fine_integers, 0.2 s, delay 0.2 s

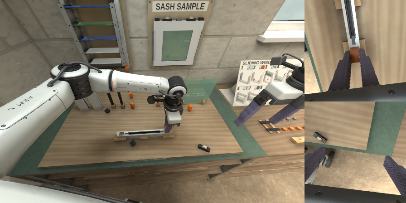R 441 -329 231, 0 0 -100, 24 -97 0, 128. L 443 -11 86, 0 1 -100, 97 25 1, 18. Base. Head 10 46. Camera 149 14 569, 69 12 -72, 18 -98 0
44053,-32923,23062,31177,3850,65,12800,44251,-1146,8557,-19254,-24779,-182,1771,0,0,0,1760,7999

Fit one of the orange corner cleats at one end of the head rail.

44054,-32919,23063,31177,3851,65,12800,44259,-1141,7503,-19258,-24782,-172,0,-2,-3,-3,1739,7985
